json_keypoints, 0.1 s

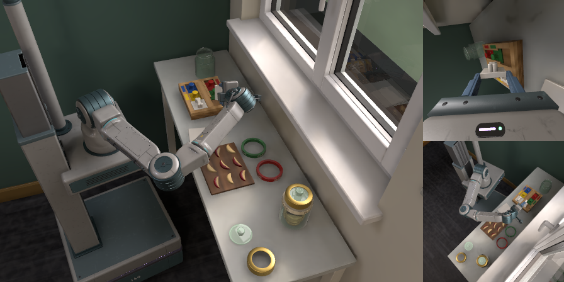R 527 -72 127, 12 85 -52, -21 -49 -85, 57. Base. Camera -58 -1118 1079, 32 63 -71, 89 -46 -1
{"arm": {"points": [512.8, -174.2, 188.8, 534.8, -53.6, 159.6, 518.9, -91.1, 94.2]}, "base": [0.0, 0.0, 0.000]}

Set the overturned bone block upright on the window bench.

{"arm": {"points": [509.2, -189.1, 187.2, 521.9, -69.0, 154.7, 525.1, -106.1, 95.0]}}
